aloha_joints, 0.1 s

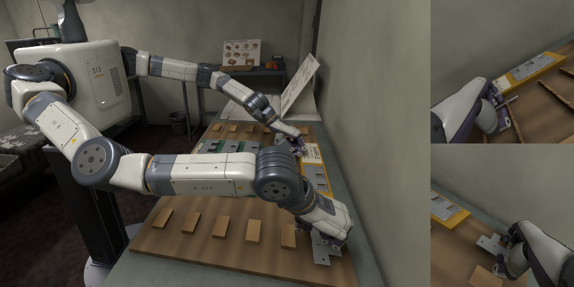R joints 65 26 -39 40 60 -58 0, 777 -301 884, -2 24 -97, 100 6 -1, 16, tips 17 25 107, 17 69 108, 6 43 74, -10 40 66, -22 39 60. L joints 75 21 -89 67 46 -40 64, 739 43 866, 14 -25 -96, -98 7 -16, 6, tips 17 -30 106, 18 -58 108, 7 -43 74, -10 -40 66, -21 -40 59. Torso joints 678. Base. Camera 669 -704 1296, -23 86 -45, 97 22 -6
[1.302, 0.374, -1.559, 1.177, 0.807, -0.702, 1.117, 0.06, 0.017, -0.030, 0.106, 0.018, -0.058, 0.108, 0.007, -0.043, 0.074, -0.010, -0.040, 0.066, -0.021, -0.040, 0.059, 1.127, 0.458, -0.686, 0.705, 1.053, -1.019, -0.003, 0.17, 0.017, 0.025, 0.107, 0.017, 0.069, 0.108, 0.006, 0.043, 0.074, -0.010, 0.040, 0.066, -0.022, 0.039, 0.060, 0.678, 0.000, 0.000, 0.000]

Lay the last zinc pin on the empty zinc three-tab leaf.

[1.301, 0.374, -1.559, 1.176, 0.805, -0.701, 1.117, 0.03, 0.017, -0.033, 0.106, 0.018, -0.059, 0.107, 0.006, -0.043, 0.074, -0.010, -0.040, 0.067, -0.022, -0.040, 0.059, 1.127, 0.458, -0.686, 0.705, 1.054, -1.019, -0.003, 0.17, 0.017, 0.025, 0.107, 0.017, 0.069, 0.108, 0.006, 0.043, 0.074, -0.010, 0.040, 0.065, -0.021, 0.039, 0.060, 0.678, 0.000, 0.000, 0.000]
